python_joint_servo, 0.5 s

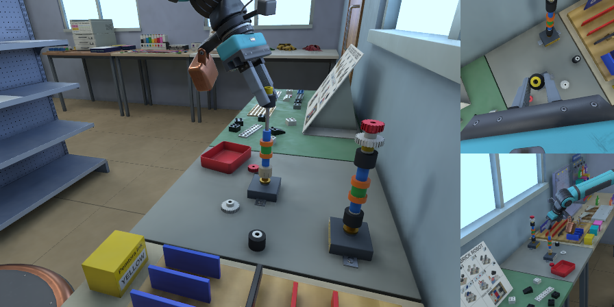R joints -43 5 99 -30 62 -110, 644 408 219, 49 -14 -86, -28 -96 0, 28. Camera 725 -127 351, -26 87 -43, 96 28 -2
arm.servo_j([-0.748, 0.093, 1.730, -0.520, 1.077, -1.916])
arm.gripper.move(0.028)

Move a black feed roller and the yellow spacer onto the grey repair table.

arm.servo_j([-0.809, 0.032, 1.698, -0.513, 1.188, -1.908])
arm.gripper.move(0.024)
